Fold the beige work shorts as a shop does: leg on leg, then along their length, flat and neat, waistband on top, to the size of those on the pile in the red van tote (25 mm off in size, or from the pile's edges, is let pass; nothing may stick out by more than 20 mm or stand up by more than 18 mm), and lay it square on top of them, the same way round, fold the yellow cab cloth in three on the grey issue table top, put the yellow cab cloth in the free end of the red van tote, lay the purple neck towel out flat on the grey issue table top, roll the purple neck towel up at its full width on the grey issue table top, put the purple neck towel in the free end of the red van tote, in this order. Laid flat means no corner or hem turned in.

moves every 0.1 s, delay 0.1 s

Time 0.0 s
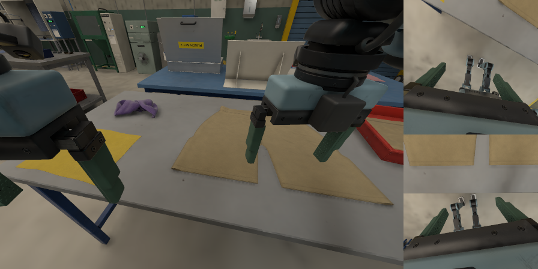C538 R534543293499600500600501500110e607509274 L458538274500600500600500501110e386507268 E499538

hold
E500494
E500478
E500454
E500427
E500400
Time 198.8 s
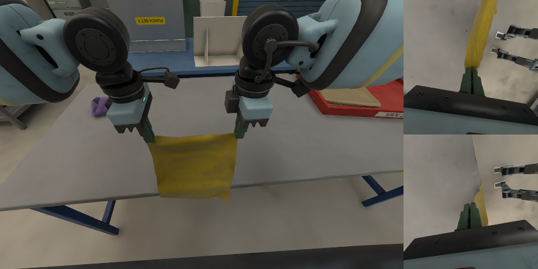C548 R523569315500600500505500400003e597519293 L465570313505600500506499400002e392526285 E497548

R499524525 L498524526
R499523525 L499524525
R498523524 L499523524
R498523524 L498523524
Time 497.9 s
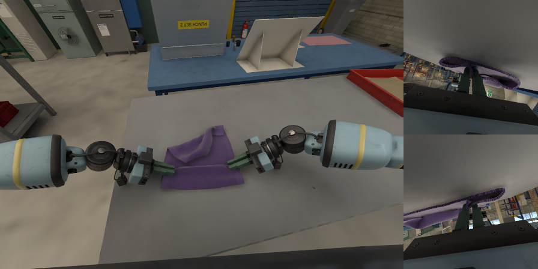C548 R524613317416553491508495400007e623552276 L474613314584553509486505599008e372549269 E497548

hold
hold
L500501500500500500497
R500502499500500499497
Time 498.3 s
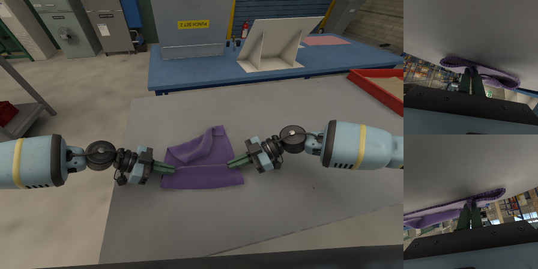C548 R524613317416553491508496400005e623553275 L474613314584554509486505599005e373548269 E497548

R500502498 L500501499
hold
R500502498499500500500 L500501499
hold
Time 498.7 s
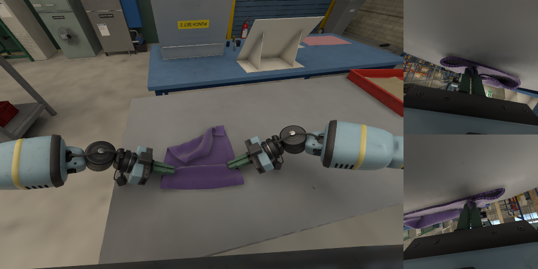C548 R524613317416553491508496400004e623552275 L474613313584553509486505599005e372548269 E497548

L500501499
R501502498
L500501499
hold
hold
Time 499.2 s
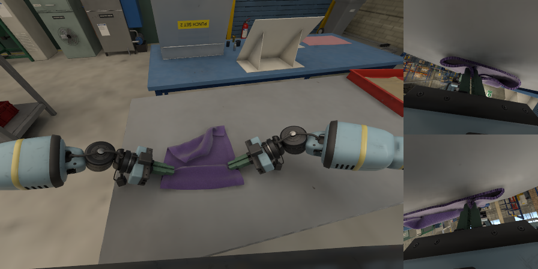C548 R524613317416553491508495400004e624552275 L474613313584553509486505599005e372548269 E497548

R500499498500499500500 L501498499
R500496497501499500500 L501495498501501500500
R501492497502499500500 L500492497502501500500
R501490497502499500500 L500489496502501500500
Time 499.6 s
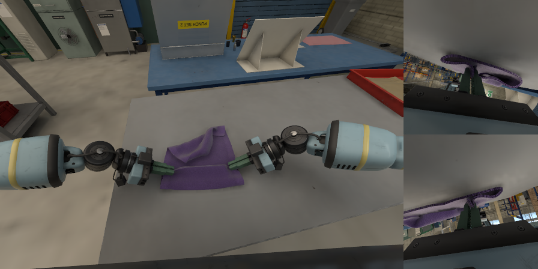C548 R524612316416553491509496400003e624552275 L474611312584553509487504599005e372548269 E497548

R501488497502498500500e502490499 L500488496502501501500
R501488497502498500500 L500489497502502501500
R501490498 L500491498502501500500
R500493498501499500500 L500493498
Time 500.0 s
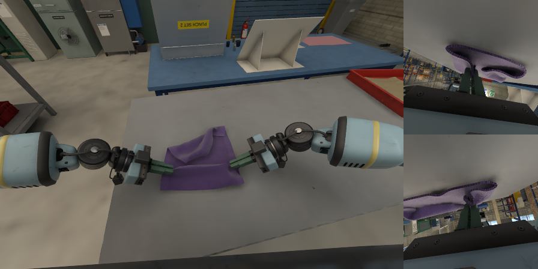C548 R525607315416553491511499401003e625549274 L474607311584554509488501599005e371544268 E497548

L500495498501501500500
R500498499
hold
hold
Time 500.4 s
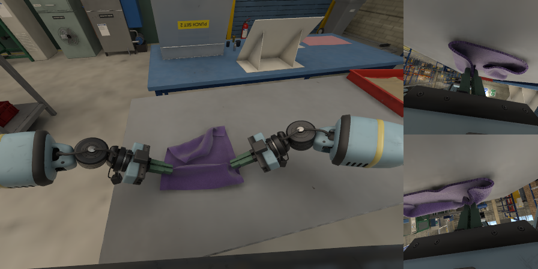C548 R525605314416553490511500401003e626548273 L474605310584553509489500599005e370543267 E497548

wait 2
R500492501 L499492501
R500483502500500501500 L499483503
R499476503 L499476504500500499500e497484497
R499473503500500501500 L499473504
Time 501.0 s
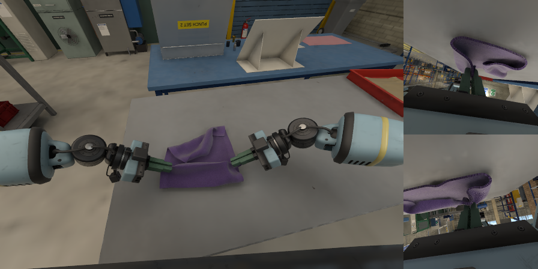C548 R525602315416553491511500401003e626546273 L474602311584553509489500599005e370541267 E497548

R499468504500500502500 L499469504500500499500
R499465504 L499465505500500498500
R499463505499500502500e501485499 L499462507
R499460506e499483500 L498460508501500498500
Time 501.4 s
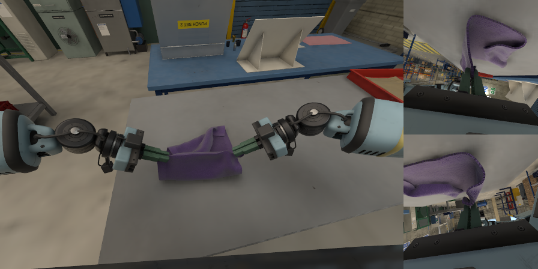C548 R524588316415551491511501401003e627542271 L474588313585551509489500599005e369534265 E497548

R499458507500500502500e499484500 L499458508501500498500
R499457508500500503500e499485500 L499457508500500497500
R499457508499500503500 L499457508500500497500
R498453509500500503500 L499453510501500496500
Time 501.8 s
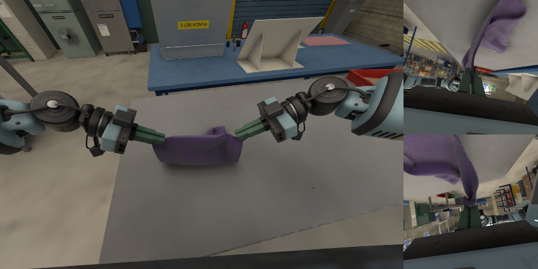C548 R524571319413548490511500401003e627535271 L473571316587549509489501599005e368528263 E497548

R498455510499500503500 L499454510501500497500
R498455511499500504500 L499454511501500497500
R499454512500500504500e493485505 L500454512500500496500e505485501
R499455512500500504500e492483505 L500455512500500496500
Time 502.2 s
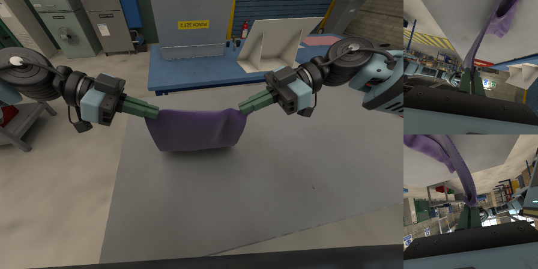C548 R523551323411544490511500401003e626530273 L473551320589544510489500599005e369523262 E497548

R498456513500500503500 L499456513501500497500
R497457514500500503500 L499458514501499497500
R498460515 L499460515500499497500
R498462515500500502500 L499462515500500498500
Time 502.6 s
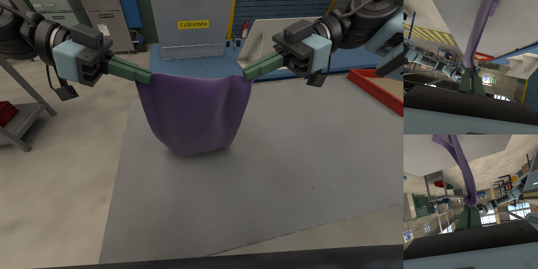C548 R523532328409540490511500401003e622523275 L472532325591540510489500599005e372517263 E497548

R498465515500500503500 L499464515501500498500
R498467515 L499467515501500498500
R498470514499500502500e485486508 L498470514500500498500e512488507
R498473513499500502500 L498473513500500498500
